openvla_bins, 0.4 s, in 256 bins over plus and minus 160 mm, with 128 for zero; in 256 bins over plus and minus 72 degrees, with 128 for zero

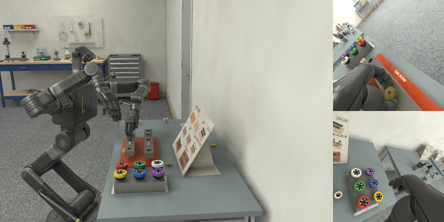R -255 20 1400, 1 96 27, 72 18 -67, 96, tips 15 -12 123, 21 106 124, 4 106 125, -13 107 122, -28 104 102. L -219 135 1842, 0 96 26, 21 -26 94, 30, tips 16 -24 124, 24 -69 125, 6 -69 125, -10 -43 56, -22 -42 51. Base. Camera 706, -1 -97 -26

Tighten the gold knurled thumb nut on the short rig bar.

128 128 128 128 128 128 255 128 128 128 128 128 128 128 128 128 128 128 128 128 128 128 128 128 129 129 69 112 87 127 127 128 128 128 128 128 128 128 129 130 132 128 128 131 128 128 128
